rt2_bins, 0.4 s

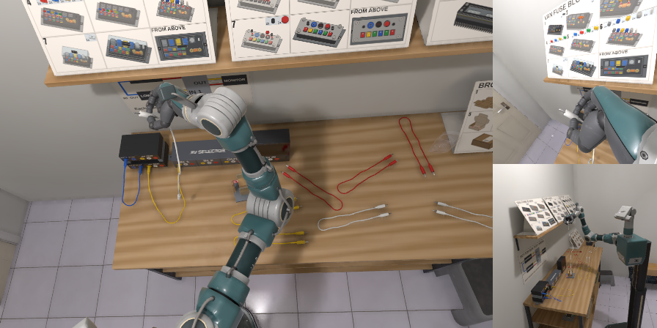R 518 -249 662, 16 80 -59, 98 -20 0, 1, tips 18 34 106, 19 56 108, 7 45 63, -10 43 56, -22 42 51. Base. Camera 34 -343 1276, 42 -9 -91, -40 -91 -10

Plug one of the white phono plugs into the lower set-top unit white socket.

0 128 128 128 128 128 128 255 128 128 128 128 128 128 128 128 128 128 128 128 128 128 128 172 202 114
